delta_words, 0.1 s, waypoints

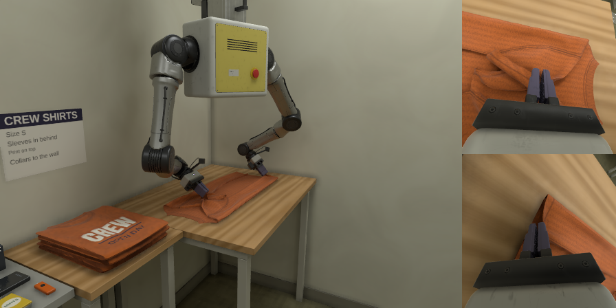R 190 487 1742, 61 73 -31, 14 -49 -86, 3. L -115 460 1324, 72 58 -37, -47 1 -88, 5. Base. Camera 1302, 0 21 98, 100 -1 0

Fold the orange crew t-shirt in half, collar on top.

R left 10 down 1 away 7 tipnear 2 tipright 4 open 2 L left 14 down 3 away 5 tipnear 1 tipright 3 close 1 B500499500
